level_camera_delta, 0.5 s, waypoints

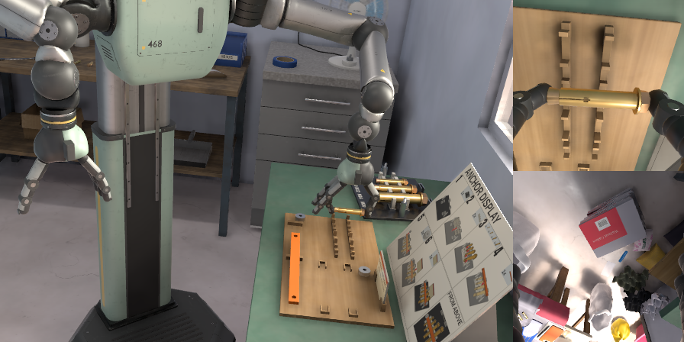R -317 540 935, 0 100 0, 82 0 57, 126, tips 0 -75 145, 23 74 147, 0 74 147, -23 74 147. L 302 719 1282, 1 100 0, 100 -1 -6, 75, tips 0 49 145, 23 -89 140, 0 -45 147, -23 -89 140. Camera 788, 4 44 90, 100 -8 0

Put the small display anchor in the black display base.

R500500501500500500500 L559486596500496501485t500482499i500506503m500525496r500505503
